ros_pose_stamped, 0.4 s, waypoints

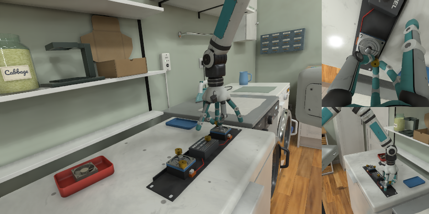R 580 76 54, 0 0 -100, 100 -3 0, 16, tips 0 -16 146, 100 -32 140, 9 12 146, -8 14 145, -89 -29 145. Base. Camera -27 470 313, 94 -25 -24, -29 -95 -11
pose: {position: {x: 0.5800, y: 0.0764, z: 0.0540}, orientation: {x: 0.717, y: 0.698, z: -0.001, w: 0.000}}
gripper: {position: 0.0159}
thumb: {thumb_x: 0.0000, thumb_y: -0.0161, thumb_z: 0.1456}
index: {index_x: 0.0998, index_y: -0.0323, index_z: 0.1401}
middle: {middle_x: 0.0093, middle_y: 0.0125, middle_z: 0.1458}
ring: {ring_x: -0.0083, ring_y: 0.0139, ring_z: 0.1454}
little: {little_x: -0.0890, little_y: -0.0290, little_z: 0.1449}
base: {forward: 0.0000, left: 0.0000, turn_left: 0.000}

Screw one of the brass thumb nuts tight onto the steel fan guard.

pose: {position: {x: 0.5798, y: 0.0757, z: 0.0549}, orientation: {x: 0.940, y: 0.342, z: -0.002, w: -0.001}}
gripper: {position: 0.0009}
thumb: {thumb_x: 0.0000, thumb_y: -0.0031, thumb_z: 0.1378}
index: {index_x: 0.0996, index_y: -0.0322, index_z: 0.1406}
middle: {middle_x: -0.0003, middle_y: 0.0024, middle_z: 0.1379}
ring: {ring_x: -0.0049, ring_y: 0.0023, ring_z: 0.1394}
little: {little_x: -0.0887, little_y: -0.0289, little_z: 0.1451}
base: {forward: 0.0000, left: -0.0001, turn_left: 0.000}
